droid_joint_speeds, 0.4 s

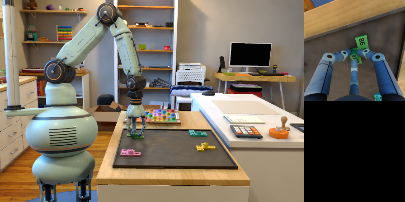R joints 120 41 126 26 21 -82, -241 -338 751, 0 1 -100, 46 -89 -1, 19, tips 0 -18 147, 14 9 148, -15 9 147. Torso joints 191. Base. Camera -1521 -6 1197, 93 -30 -21, -30 -95 2

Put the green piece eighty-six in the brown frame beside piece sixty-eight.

[0.03, -0.17, 0.01, -0.16, 0.15, 0.15, 0.99, 0.000, 0.012, -0.005, -0.013, -0.006, -0.007, 0.009, -0.004, -0.005, 0.000, 0.000, 0.000, 0.000]
